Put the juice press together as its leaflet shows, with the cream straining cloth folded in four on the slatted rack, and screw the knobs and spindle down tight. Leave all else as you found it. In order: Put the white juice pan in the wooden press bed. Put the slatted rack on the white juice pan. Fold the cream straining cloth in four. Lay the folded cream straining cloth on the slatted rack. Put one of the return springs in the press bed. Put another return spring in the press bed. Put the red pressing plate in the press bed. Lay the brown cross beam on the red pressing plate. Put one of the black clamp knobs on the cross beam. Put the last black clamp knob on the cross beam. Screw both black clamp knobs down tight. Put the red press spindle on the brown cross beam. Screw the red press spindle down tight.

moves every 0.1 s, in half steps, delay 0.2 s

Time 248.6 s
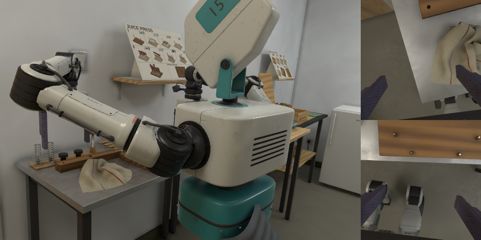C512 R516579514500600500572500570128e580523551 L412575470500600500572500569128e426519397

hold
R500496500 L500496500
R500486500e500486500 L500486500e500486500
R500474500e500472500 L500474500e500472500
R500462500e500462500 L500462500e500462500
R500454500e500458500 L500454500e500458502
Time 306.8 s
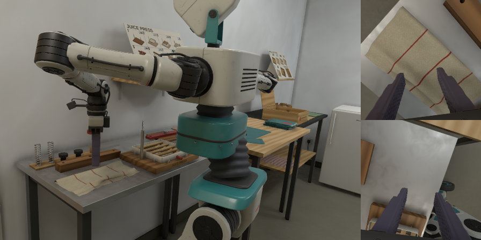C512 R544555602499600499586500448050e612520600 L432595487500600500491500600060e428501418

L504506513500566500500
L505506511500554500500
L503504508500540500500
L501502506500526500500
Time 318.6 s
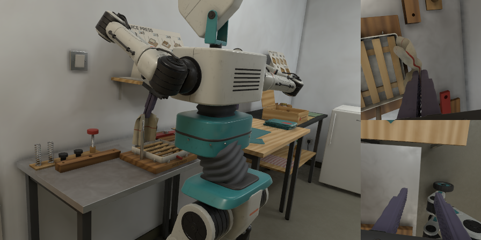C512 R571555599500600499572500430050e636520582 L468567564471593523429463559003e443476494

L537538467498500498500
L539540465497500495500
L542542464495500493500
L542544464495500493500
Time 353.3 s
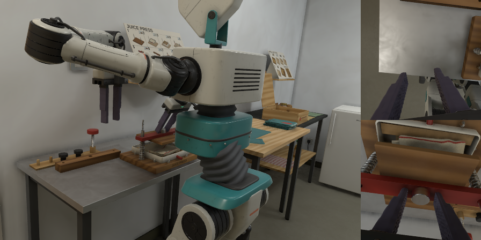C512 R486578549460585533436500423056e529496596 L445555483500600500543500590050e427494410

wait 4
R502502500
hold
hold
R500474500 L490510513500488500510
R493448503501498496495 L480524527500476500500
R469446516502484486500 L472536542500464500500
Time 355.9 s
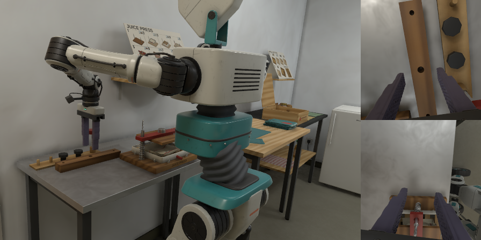C512 R530552594498600499570501429050e601499608 L415594525500600500424500565060e417501454

R549514527
R524510516
hold
hold
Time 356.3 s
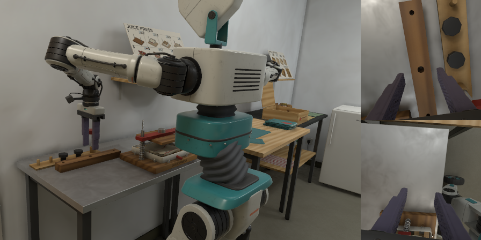C512 R544555602499600499572500430050e617506601 L415594525500600500424500565060e417501454

hold
L500522500
L500546500
L500556500
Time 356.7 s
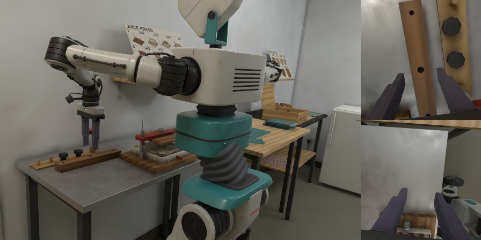C512 R544555602500600500572500430050e617506601 L414595525500600500424500565060e417501454

L500552500
L500542498
L500530500
L500514500
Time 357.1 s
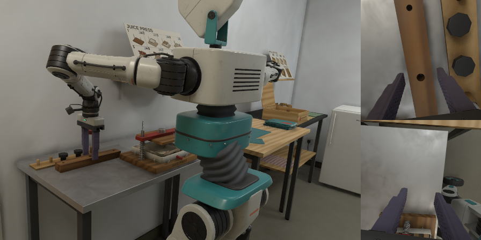C512 R544555602500600500572500430050e617506601 L415606525500600500424500565060e417507456

hold
L500500500
L500500500500498500460
L500500500500500500460
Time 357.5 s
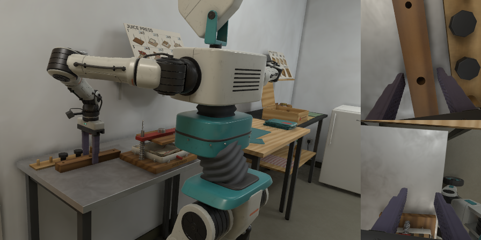C512 R544555602500600500572500430050e617506601 L415609525500600500424500565060e417509457

L500500500500500500460
hold
L500500500500500500460
L500500500500500500490
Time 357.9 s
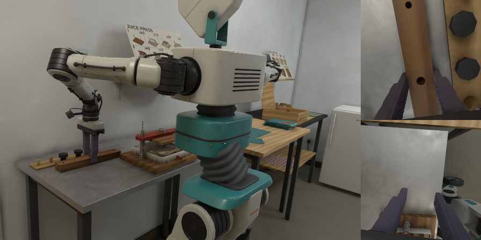C512 R544555602500600500572500430050e617506601 L415609525500600500424500565044e417509457

L500498500500500500490
L500484500500500500490
L500468500
L500462502
L500466502
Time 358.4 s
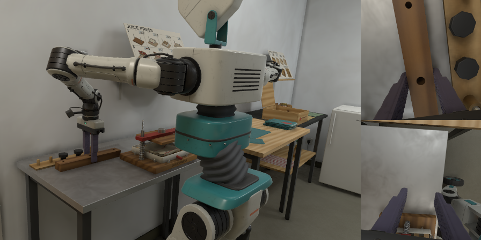C512 R544555602500600500572500430050e617506601 L415607525500600500424500565044e417508457

L500480500
hold
hold
hold
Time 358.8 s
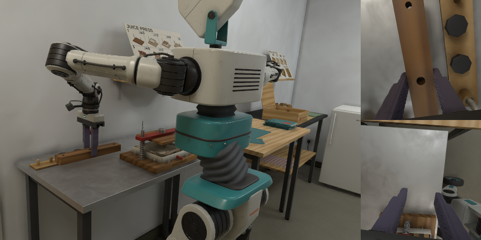C512 R544555602500600500572500430050e617506601 L415602525500600500424500565044e417505455

L510470514
L523440526e506466517
L539418536
L555408540
L567406540
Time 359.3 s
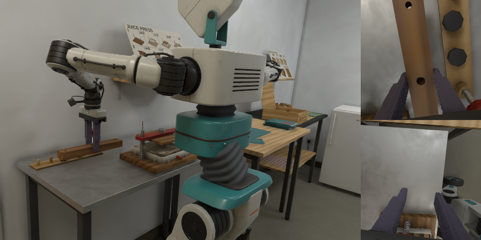C512 R544555602500600500572500430050e617506601 L417595527500600500424500565044e417502457

L575410539
L586420537500498500500
L594428534e526456542
L603436529e532454545
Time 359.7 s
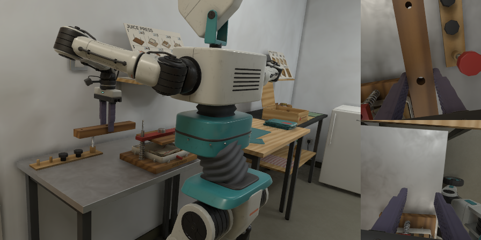C512 R544555602500600500572500430050e617506601 L433573538500600500424500565044e422489466

L607444528e536458548
L610454524
L614460521
L617470517
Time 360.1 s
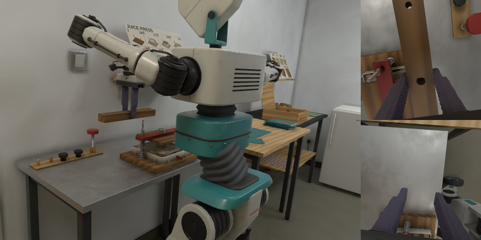C512 R544555602500600500572500430050e617506601 L453561544499600500423500564044e427482474

L611482514
L585496510
L560506505
L530506502
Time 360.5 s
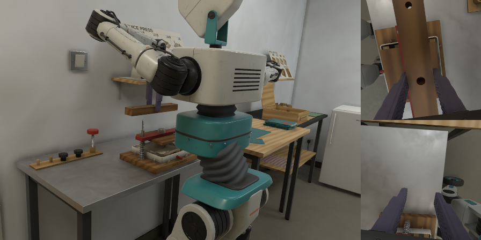C512 R544555602500600500572500430050e617506601 L479554548499600500423499564044e437476487

L508502501
hold
hold
L498510500
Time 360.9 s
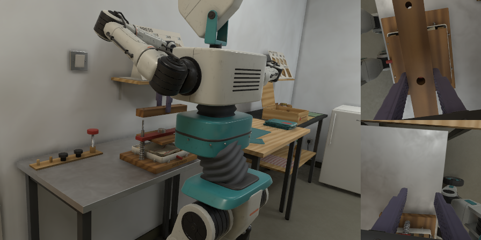C512 R544555602500600500572500430050e617506601 L487556549500600500423500564044e441476491

L498522498
L500522498e500502502
L500514500
hold
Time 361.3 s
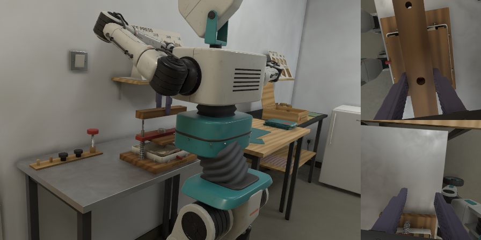C512 R544555602500600500572500430050e617506601 L486559549500600500423500564044e440477491

L500500500
hold
hold
L500516500
L500534500498500502500
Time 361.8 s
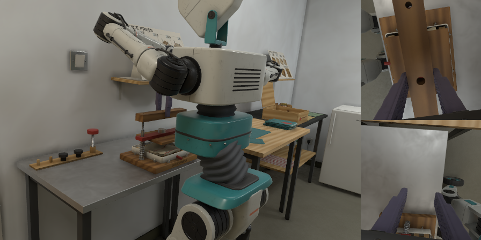C512 R544555602500600500572500430050e617506601 L486560549500600500423500564044e440477492

L500536500
L500530500
L500524498
L502518498500500500512
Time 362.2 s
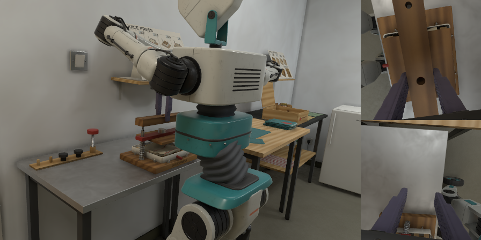C512 R544555602500600500572500430050e617506601 L486567549499600499423500564044e440480494

L500508500
L500502500
hold
hold
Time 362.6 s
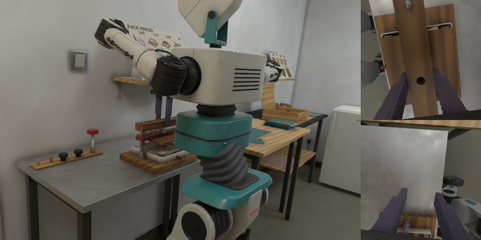C512 R544555602500600500572500430050e617506601 L487570549499600499423500564044e440482495

hold
hold
hold
L498470502
L492444501500496500500
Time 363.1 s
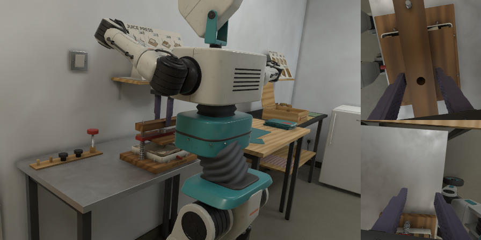C512 R544555602500600500572500430050e617506601 L487570549499600499423500564056e440482495

L466444499500476500500
L436458497500454500500
L411474485500440500500
L395488471500432500500e464484430
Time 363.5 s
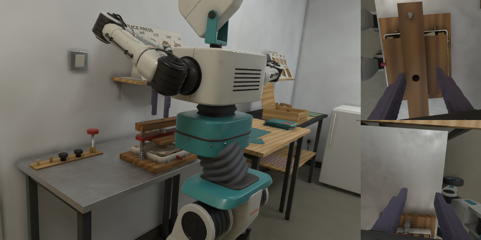C512 R544555602500600500572500430050e617506601 L481560549499600499416500554056e439478491

L390502462502428500500
L391512460502428502500
L393522458500428500500
L395526458500428500500
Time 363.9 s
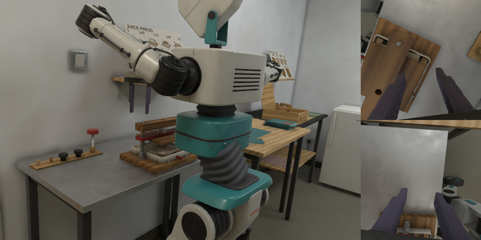C512 R544555602500600500572500430050e617506601 L458558542500600500400500503056e432475476

L399532461500430502500
L400534465500434502500e484512457
L405538470500446500500
L409540475500462500500
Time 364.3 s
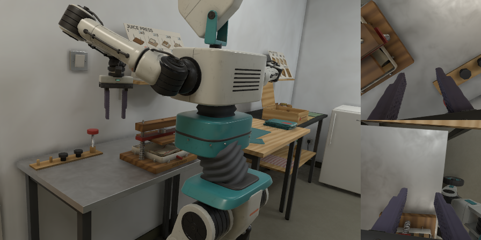C512 R544555602500600500572500430050e617506601 L432566531500600500417500445056e424479459

L406550482500480502500
L404556492
L409564511
L423564531
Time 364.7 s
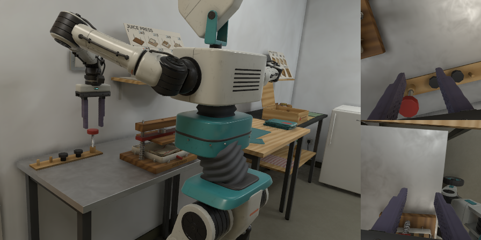C512 R544555602500600500572500430050e617506601 L414575527500600500428500430056e421484456

L448550539
L472534538
L490516525
hold
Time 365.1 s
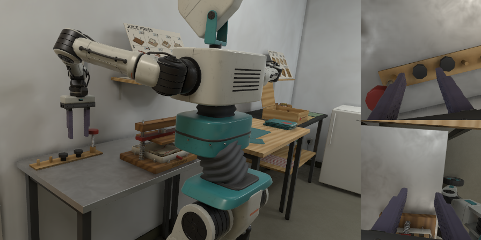C512 R544555602500600500572500430050e617506601 L399587533501600500428500430056e420495464

hold
hold
L500506502500510500500
L500514502500520500500
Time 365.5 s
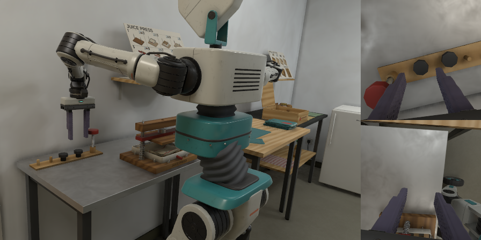C512 R544555602500600500572500430050e617506601 L398589535500600500428500431056e420497467

L500522502500528500500
L500528502500532500500
L500532502500526500500
L500538500500518500500e501514506
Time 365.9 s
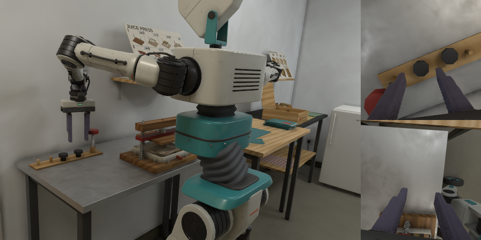C512 R544555602500600500572500430050e617506601 L398592535500600500417500444056e420499468

L500544500
L500546500500502500500
L500538500
L500526500
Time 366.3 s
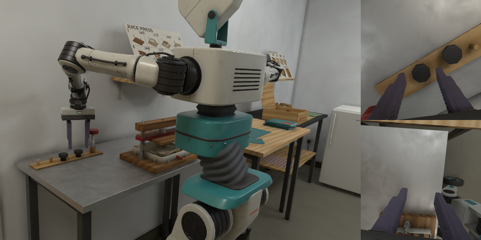C512 R544555602500600500572500430050e617506601 L398601535500600500412500453056e420503470

L498514500
hold
L500500500
L500498500500500500460
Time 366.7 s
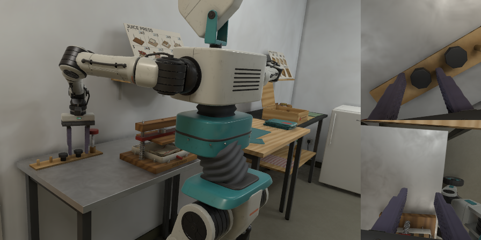C512 R544555602500600500572500430050e617506601 L398606535500600500411500454056e420507471

L500498500500500500460
L500500500500500500460
hold
L500500500500500500460
L500500500500500500490
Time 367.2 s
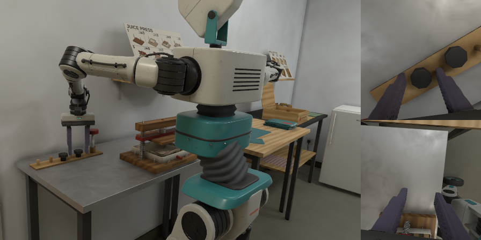C512 R544555602500600500572500430050e617506601 L398606535500600500411500454051e420507471

L500496500500500500490
L500484500500500500490
L500470500
L500466500
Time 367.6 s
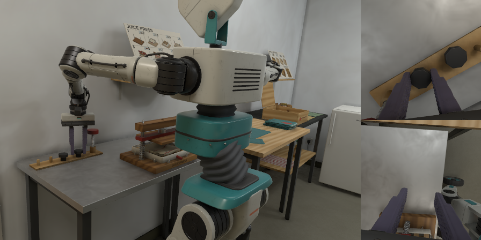C512 R544555602500600500572500430050e617506601 L398605535500600500411500454036e420506471

L500470500
L502484500
hold
L500498500
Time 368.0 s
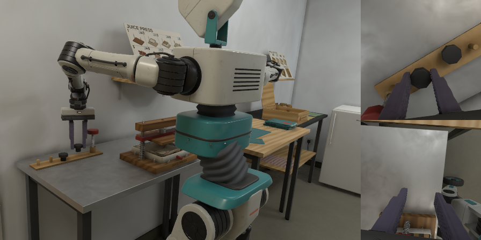C512 R544555602500600500572500430050e617506601 L398599535500600500411500454036e420503469

hold
hold
hold
hold
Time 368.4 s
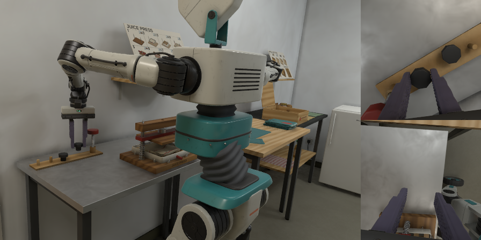C512 R544555602500600500572500430050e617506601 L398598535500600500411500454036e420503469

Le495518491
Le494526485
Le494530485
Le496528487
R512500514 L499484490500504500500e493516477
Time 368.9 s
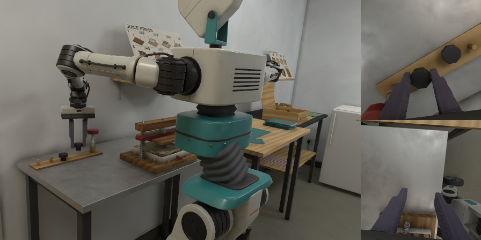C512 R544555602500600500572500430050e617506601 L398598535500600500411500454036e419506468

R526500530 L501458476500512500500
R540500546 L517432466500520500500
R550500558 L537416465500524500500
R547500553 L558414476500524498500
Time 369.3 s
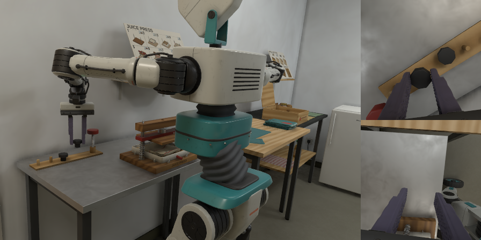C512 R547555607500600500572500430050e619507599 L399592532500600500409500459036e418508462

R535500539 L578422489498520498500
R519500523 L593432501496514497500
L599442512
L602450521
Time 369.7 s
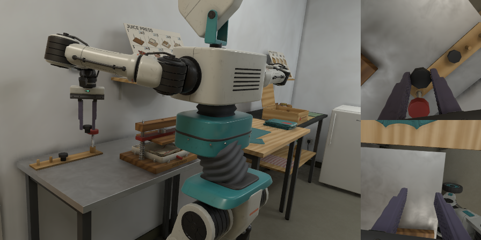C512 R556555617500600499572500430050e625509595 L416572528499600500403499476036e417497453

L603456525
R500500500 L607462530e517466547
L607466532
L604468533
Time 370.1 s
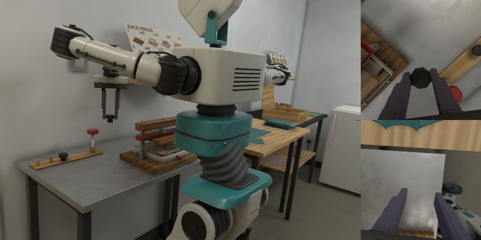C512 R556555617500600500572500430050e625509595 L439562534500600500403500476036e420490461

L604472537
L605474540
L605478542
L603480545
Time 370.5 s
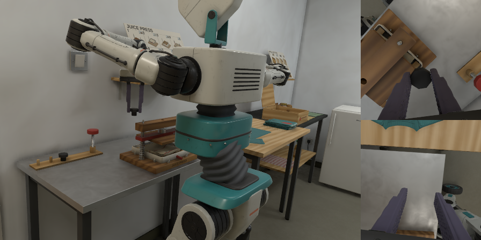C512 R556555617500600500572500430050e625509595 L459556541500600499403500476036e425486472

L603482545
L602484547502500500500e567478570
L602486551
L597488555
